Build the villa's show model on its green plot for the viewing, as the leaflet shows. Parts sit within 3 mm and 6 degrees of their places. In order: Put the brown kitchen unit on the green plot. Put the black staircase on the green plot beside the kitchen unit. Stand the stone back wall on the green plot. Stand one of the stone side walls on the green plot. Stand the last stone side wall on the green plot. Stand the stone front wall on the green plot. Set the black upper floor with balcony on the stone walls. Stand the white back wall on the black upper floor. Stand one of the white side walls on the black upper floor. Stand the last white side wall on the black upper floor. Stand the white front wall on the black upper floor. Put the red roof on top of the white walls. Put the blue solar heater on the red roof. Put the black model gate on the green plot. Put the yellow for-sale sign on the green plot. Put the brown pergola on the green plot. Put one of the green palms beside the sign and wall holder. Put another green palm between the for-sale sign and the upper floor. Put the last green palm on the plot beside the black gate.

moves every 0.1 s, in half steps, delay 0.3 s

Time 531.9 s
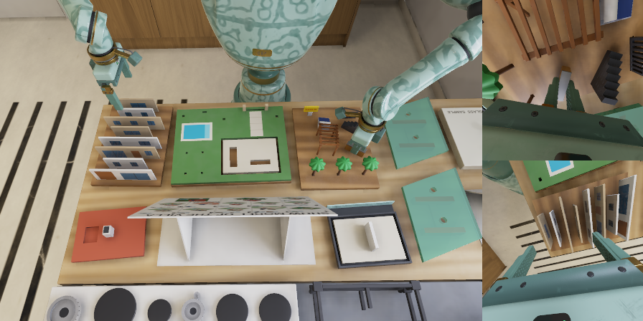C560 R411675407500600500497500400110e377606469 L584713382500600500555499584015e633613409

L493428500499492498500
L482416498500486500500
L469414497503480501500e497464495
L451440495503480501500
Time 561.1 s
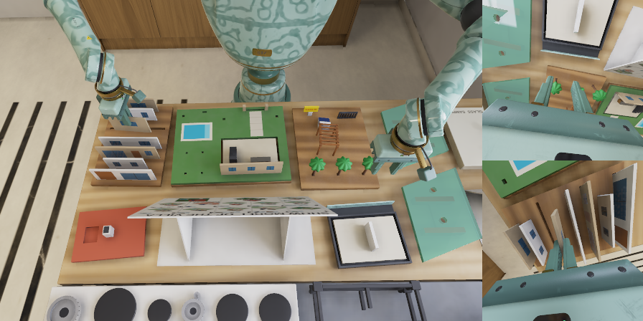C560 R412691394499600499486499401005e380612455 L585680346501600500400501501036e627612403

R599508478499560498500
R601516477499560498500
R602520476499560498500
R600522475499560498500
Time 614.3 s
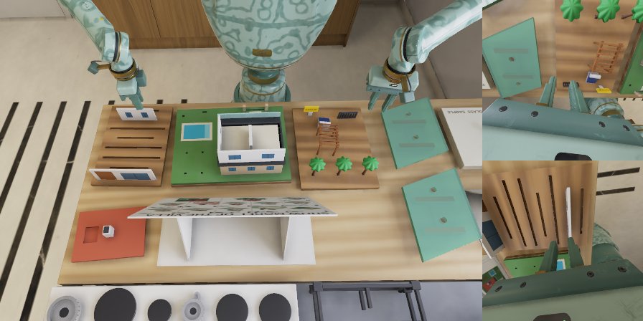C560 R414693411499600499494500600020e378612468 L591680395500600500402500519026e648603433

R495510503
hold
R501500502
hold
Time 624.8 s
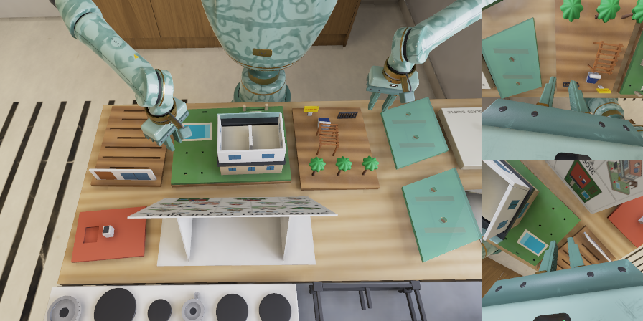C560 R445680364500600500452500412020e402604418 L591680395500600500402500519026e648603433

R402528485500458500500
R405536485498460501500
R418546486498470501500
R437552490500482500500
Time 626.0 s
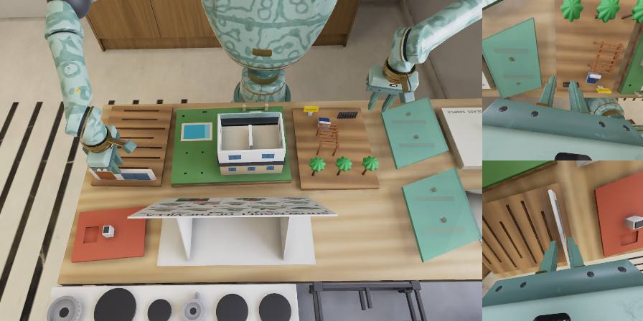C560 R408698358499600500499500400020e398613423 L591680395501600500402501519026e648603433

R500530500
R500538500
R500532500
R501520502
R499512503
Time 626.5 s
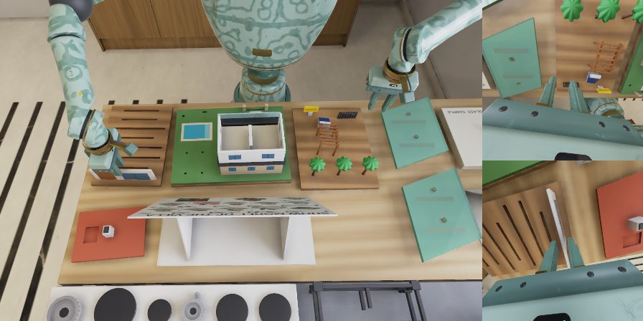C560 R408703358499600500498500400020e400616422 L591680395501600500402501519026e648603433

hold
R500502500
R500500500498500501480
hold
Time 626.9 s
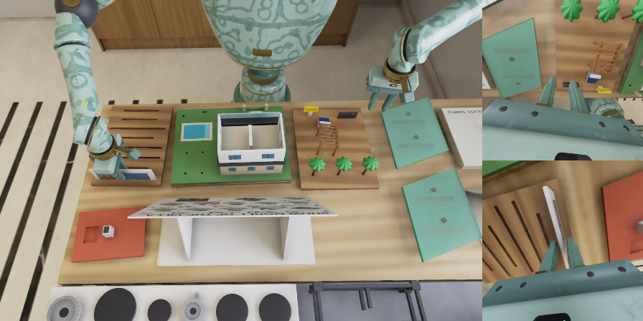C560 R408707358499600500498500400020e401618421 L591680395501600500402501519026e648603433

hold
hold
hold
hold
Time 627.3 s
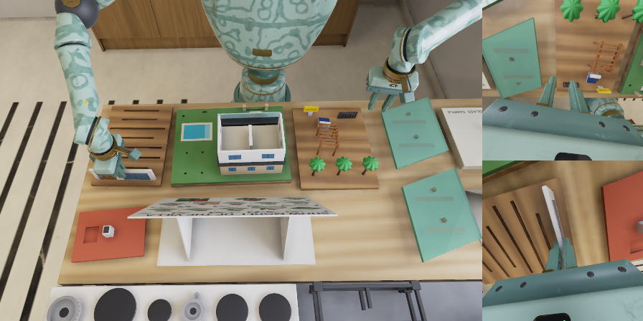C560 R408707358499600499498499400005e401618422 L591680395501600500402501519026e648603433

R500488500
R500472500
R501448502
R502428503
R502410503
R505404507503498501500
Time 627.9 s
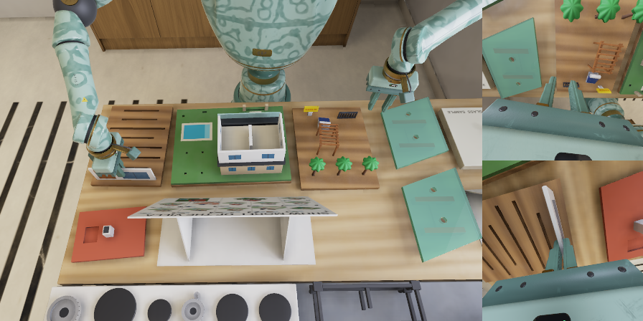C560 R408703358499600499498499400005e398615423 L591680395501600500402501519026e648603433

R506416513
R512436518
R524456532
R536468548500500500500
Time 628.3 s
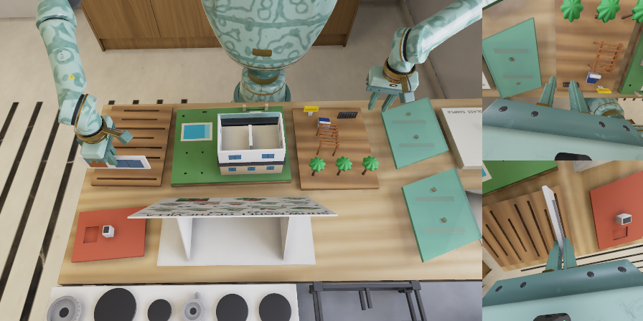C560 R409684359498600499499499400005e394604426 L591680395501600500402501519026e648603433

R554472560
R567470566500498500500
R576470564
R581472558
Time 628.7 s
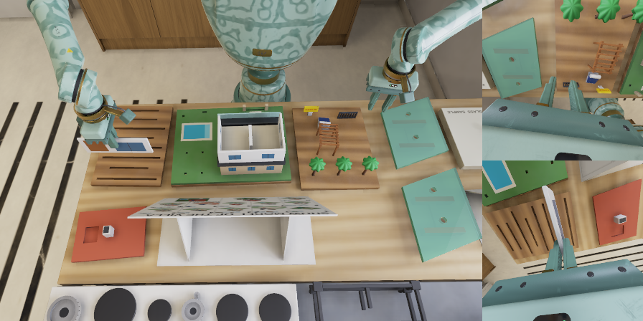C560 R415675367498600499499499400005e389599433 L591680395501600500402500519026e648603433

R590474550503498501500
R595476544
R600478533
R602480525
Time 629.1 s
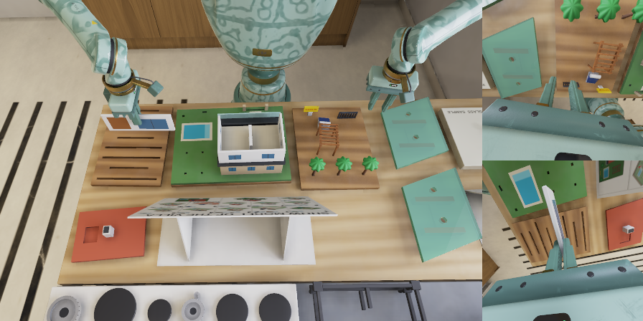C560 R432668381497600498500498400005e389596434 L591680395501600500402501519026e648603433

R604484521
R602484515500498500500
R606484512
R604486514
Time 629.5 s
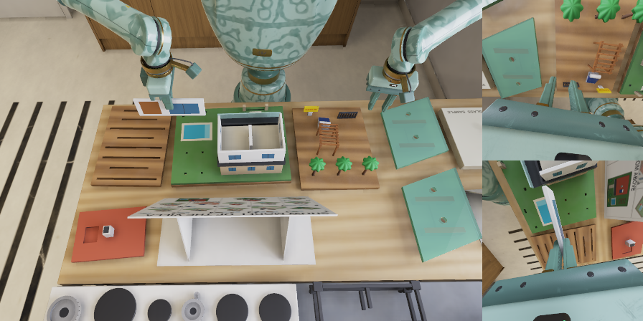C560 R454664387497600499501499400005e397594423 L591680395501600500402501519026e648603433

R603484512500498500500
R601484513
R591486513
R577490510
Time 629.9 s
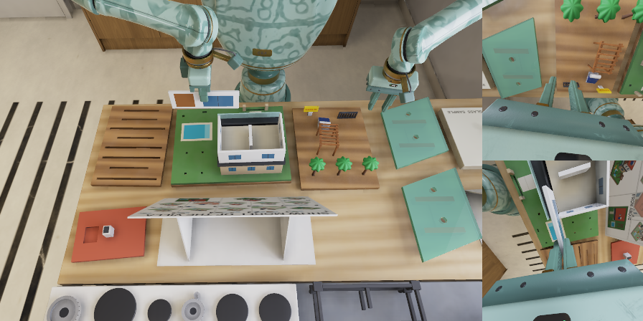C560 R477661390496600499502499400005e414593410 L591680395501600500402501519026e648603433

R553504507
R535522505500498500500
R521550502
R513574501
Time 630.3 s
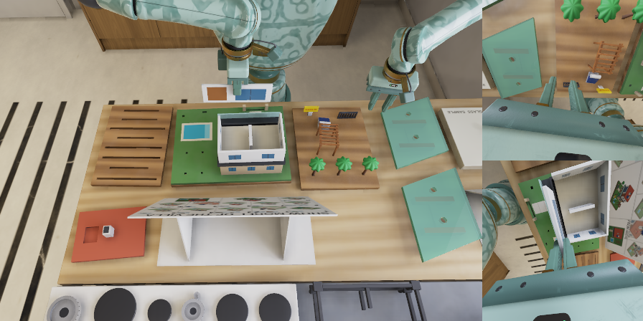C560 R496658392495600499502499400005e429593403 L591680395501600500402501519026e648603433

R506582501
R504576502
R501556502
R498532501
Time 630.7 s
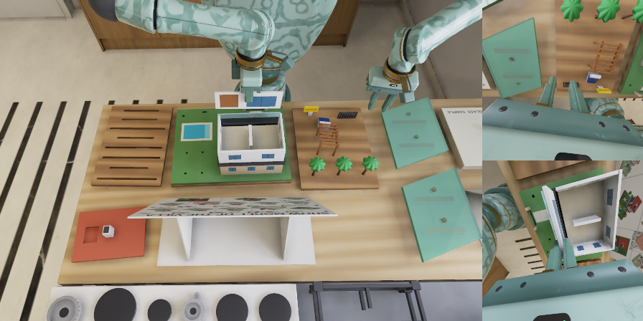C560 R501671393495600499503499400005e434602400 L591680395501600500402501519026e648603433

R498514501
hold
hold
hold
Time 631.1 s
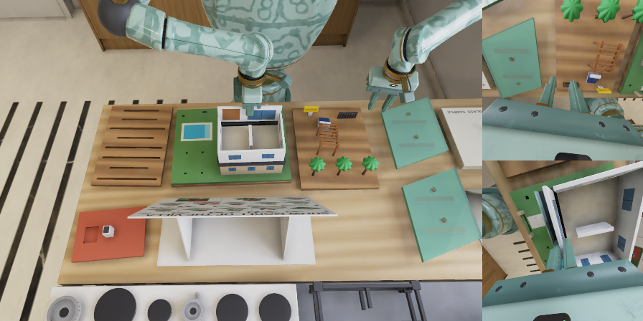C560 R501682393495600499503499400005e434607400 L591680395501600500402500519026e648603433

R501500497
R503504493
R501506494
R501508497
R500508500
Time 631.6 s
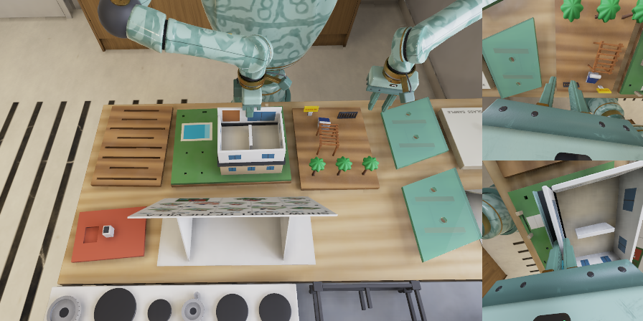C560 R501683392495600499503499400005e435608400 L591680395501600500402501519026e648603433

R503506501
R503504501
R501506502
R498508501501500497500
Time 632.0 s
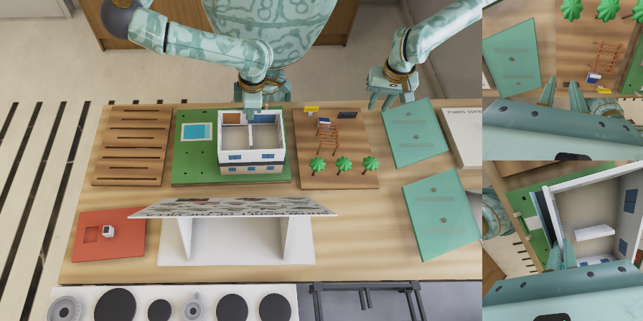C560 R501685391495600499503499400005e435608400 L591680395501600500402501519026e648603433

R498508501501500494500
R498506501501500494500
hold
R498500501
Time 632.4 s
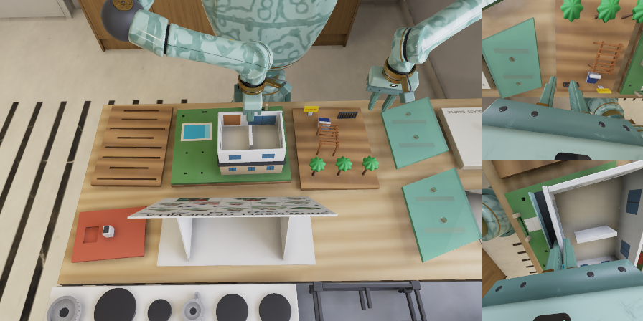C560 R501687392497600499503499400005e434610401 L591680395501600500402500519026e648603433

hold
hold
R500498500500500500515
hold
hold
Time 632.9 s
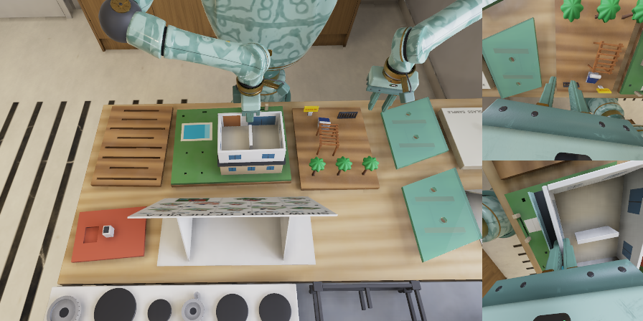C560 R501687392499600499503499400005e433611401 L591680395501600500402500519026e648603433

hold
R498496501
R498484501
R500468500
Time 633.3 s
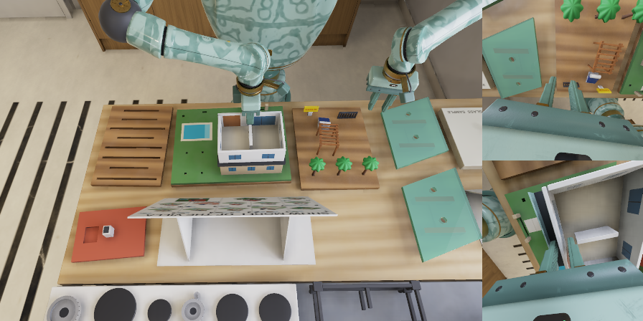C560 R501687391499600499503499400020e434611401 L591680395501600500402500519026e648603433

R501452502
R493446497
R479454483499504498500
R461466468499512496500
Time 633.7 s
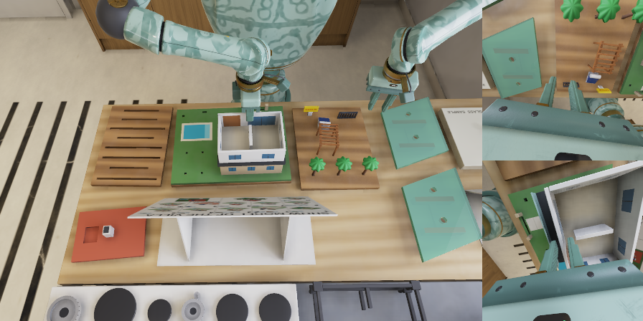C560 R501682391499600499503499400020e433608401 L591680395501600500402501519026e648603433

R443478452502526492500
R430486441498538487518
R424494436496546483500
R423498434496552483500
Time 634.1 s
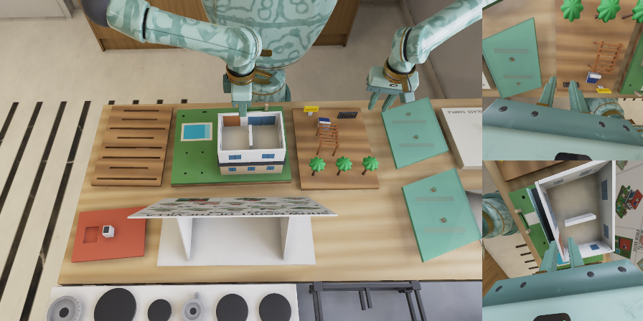C560 R493672385502600499493499400020e424602404 L591680395500600500402500519026e648603433

R425500433494554485500
R426500432490552485500
R424500431488552486500
R422500432488552486500
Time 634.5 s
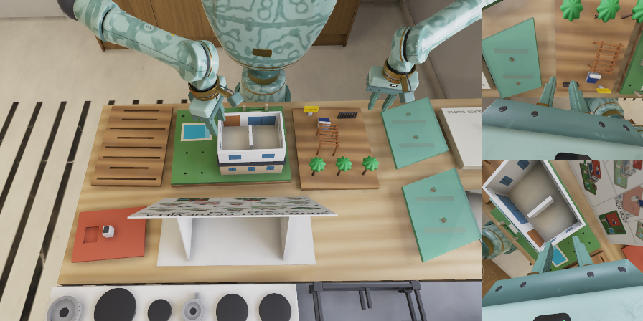C560 R476671370514599493456500410038e409606413 L591680395500600500402500519026e648603433

R421500431487552487500
R422500429486550490500
R420500429484552491500
R420498429483552492500
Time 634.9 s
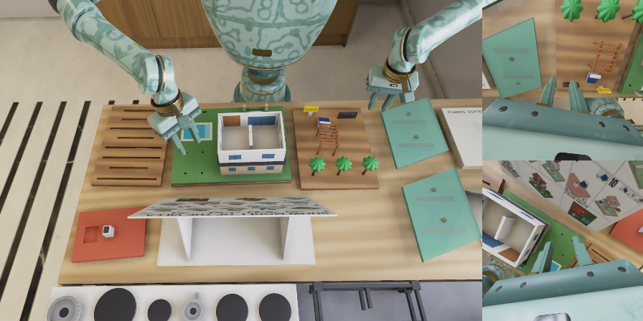C560 R459671355519596477424499435038e400610420 L591680395500600500402500519026e648603433

R418498430481552494500
R418502430482552495500
R418506430482550498500
R423512434483542500500
